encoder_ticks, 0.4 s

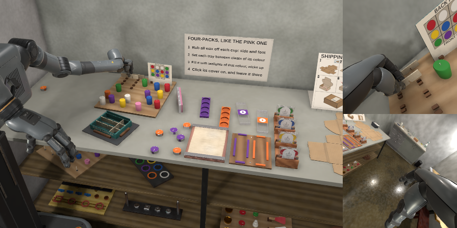R joints 37 126 -17 127 108 -57 37, 495 -340 1317, 0 0 -100, 100 0 0, 96, tips 17 -13 122, 29 106 123, 6 107 125, -18 107 121. L joints -3 47 26 49 9 -44 53, 291 860 873, 1 11 -99, -13 -98 -11, 0, tips 17 -39 123, 24 -53 125, 6 -53 124, -13 -41 59. Torso joints 769. Base. Camera 935 -900 1883, -17 79 -58, 98 19 -3
2466,3481,1853,3490,3281,1395,2469,96,17,-13,122,29,106,123,6,107,125,-18,107,121,2016,2581,2345,2606,2155,1548,2655,0,17,-39,123,24,-53,125,6,-53,124,-13,-41,59,769,0,0,2048

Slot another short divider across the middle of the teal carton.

2464,3478,1856,3489,3278,1392,2470,96,17,-13,122,29,106,124,6,107,125,-18,107,121,1831,2528,2401,2947,2248,1460,2547,0,19,-57,116,23,-43,121,6,-45,121,-13,-42,57,769,0,0,2048
